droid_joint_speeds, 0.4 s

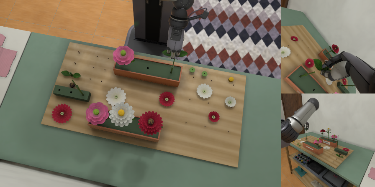R joints 126 -2 73 99 -94 -74 101, 433 161 1035, 0 -1 -100, 100 0 0, 4, tips 13 29 104, 20 45 106, 6 47 106, -9 35 49. Torso joints 766. Base. Camera 887 141 1859, -31 -8 -95, -21 98 -1

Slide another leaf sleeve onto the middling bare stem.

[0.00, 0.00, -0.01, 0.00, 0.00, 0.01, 0.00, 1.00, 0.000, 0.000, 0.000, 0.000, 0.005, 0.000, 0.000, 0.000, 0.000, 0.000, 0.002, -0.002, 0.000, 0.000, 0.000, 0.000]
